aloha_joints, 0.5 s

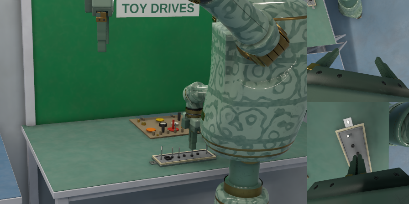R joints -40 6 12 129 46 -107 9, 134 -311 855, 0 0 -100, -34 94 0, 3. L joints 134 42 -113 94 159 -117 86, 444 242 1337, 0 0 -100, 0 100 0, 110. Torso joints 468. Base. Camera 367 1528 1550, -4 -96 -27, -100 3 3
[2.338, 0.736, -1.973, 1.633, 2.780, -2.039, 1.496, 1.00, -0.693, 0.099, 0.205, 2.256, 0.807, -1.866, 0.156, 0.02, 0.468, 0.000, 0.000, 0.000]

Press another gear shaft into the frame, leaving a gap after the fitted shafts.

[2.337, 0.733, -1.973, 1.629, 2.781, -2.040, 1.496, 1.00, -0.690, 0.103, 0.197, 2.227, 0.789, -1.831, 0.142, 0.00, 0.468, 0.000, 0.000, 0.000]
